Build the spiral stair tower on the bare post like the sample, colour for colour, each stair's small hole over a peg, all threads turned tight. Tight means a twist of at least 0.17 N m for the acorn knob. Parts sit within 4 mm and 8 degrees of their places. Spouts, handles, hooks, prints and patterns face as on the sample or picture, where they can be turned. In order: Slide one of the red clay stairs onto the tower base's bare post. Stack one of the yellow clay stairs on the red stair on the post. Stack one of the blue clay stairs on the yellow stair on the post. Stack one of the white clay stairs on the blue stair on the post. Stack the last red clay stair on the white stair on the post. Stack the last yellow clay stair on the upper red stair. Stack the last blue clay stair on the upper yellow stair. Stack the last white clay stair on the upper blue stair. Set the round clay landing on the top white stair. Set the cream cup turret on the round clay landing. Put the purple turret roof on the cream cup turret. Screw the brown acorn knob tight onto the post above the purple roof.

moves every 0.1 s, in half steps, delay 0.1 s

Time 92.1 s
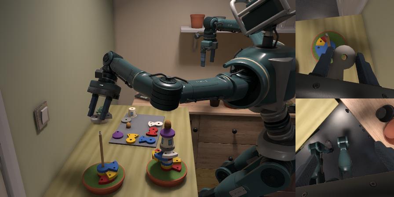C522 R583587593501600500560500580110e651544623 L452599452477582448409500541043e511563423

L501500486498480501500
L502500490500488500500
hold
hold
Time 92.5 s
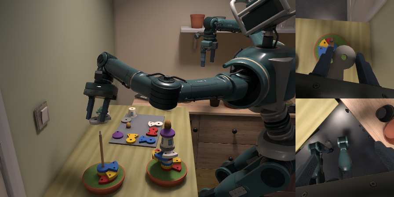C522 R583587593501600500560500580110e651544623 L452599449483582445404500529043e511563424

hold
L507500489
L512502474
L518504459500498500500e520500465
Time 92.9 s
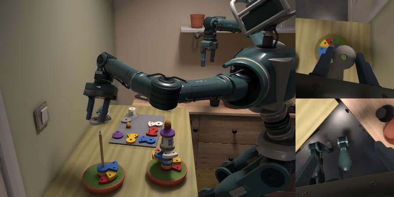C522 R583587593501600500560500580110e651544623 L453599448483582445404500529043e511563423

L521508454
L519514463
L512520480
L504524492
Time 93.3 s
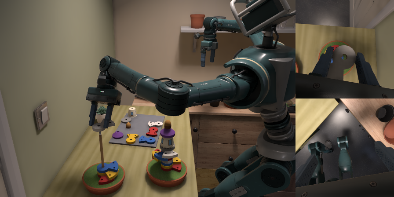C522 R583587593501600500560500580110e651544623 L457601439484582445404500528043e516564415

L500528500
L500532500
L500540500
L500558500
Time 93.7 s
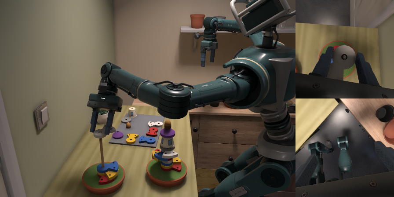C522 R583587593501600500560500580110e651544623 L457607438484582445404500528043e516566414

L500574500
L500584500
L500586500502500499500
L500576500
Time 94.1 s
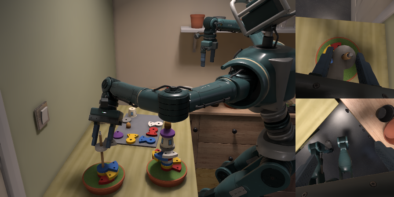C522 R583587593501600500560500580110e651544623 L457621438484581444404500528043e516569414

L500558500
L500540500
L501528502
L500520500e495498504
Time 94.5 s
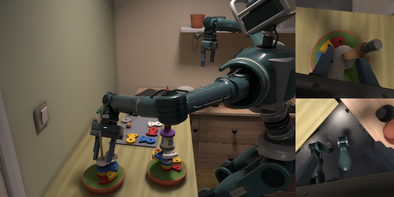C522 R583587593501600500560500580110e651544623 L457635438484582445404500528043e515572415

L500516500e497498505
L500510500e498498501
L500510500
hold
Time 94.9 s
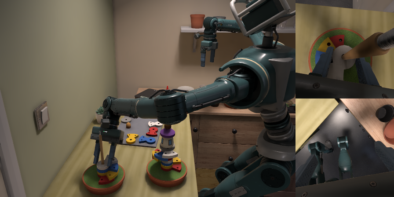C522 R583587593501600500560500580110e651544623 L457638438484582445404500528043e514572416

L501504502500500500516
hold
hold
hold
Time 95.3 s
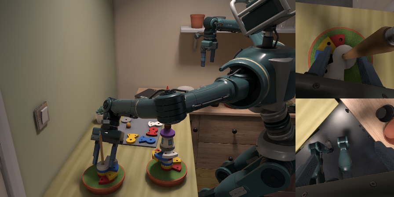C522 R583587593501600500560500580110e651544623 L457639438484582445404500528056e514572417

hold
hold
L499490498500504500500
L498478501500512500500
L501464507500522500500
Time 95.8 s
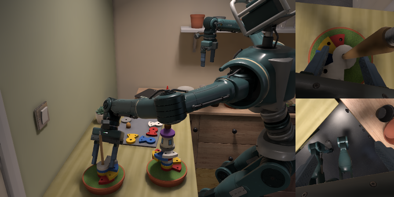C522 R583587593501600500560500580110e651544623 L457638438484582445404500529059e515572416

L505458512502530499500
L507462518502534499500
L511470525502538499500
L511476532500540500500
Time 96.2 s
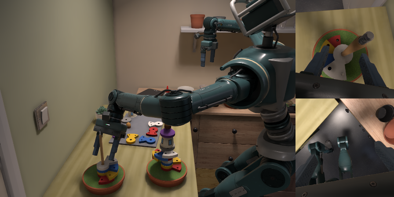C522 R583587593501600500560500580110e651544623 L458631441473582450412500547059e518570411

L514482535500540500500
L517490538502538499500
L519494541502538499500
L520496543502538499500
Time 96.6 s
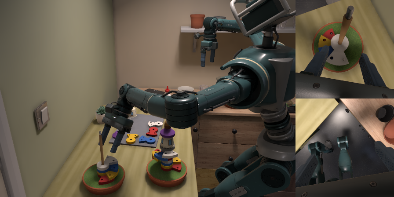C522 R583587593501600500560500580110e651544623 L461627448460583460429500571059e521570407

L519500544502538499500
L520502546502540499500
L521504547502540499500
L523504549500538497500
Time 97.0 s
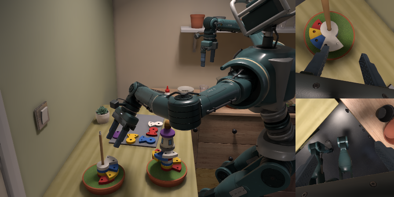C522 R583587593501600500560500580110e651544623 L465626459451583476456500590059e523570405

L524506550500538497500
L525508552502540499500
L524510550502540499500
L524510553500540497500
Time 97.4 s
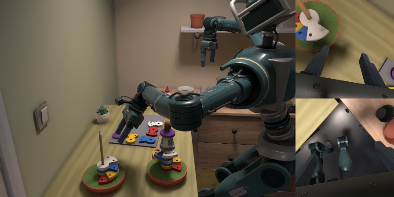C522 R583587593501600500560500580110e651544623 L470627469447584489480500598059e523571405

L525510555500540497500
L527510553502538499500
L527510553502538499500
L527512553499538498500
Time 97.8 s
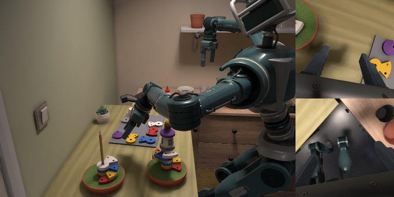C522 R583587593501600500560500580110e651544623 L475630480447585504509500600059e522571406

L527512553499540498500e486496514
L527512553500540497500e488496513
L527512553502540499500e486498514
L527514553502538499500e483500517
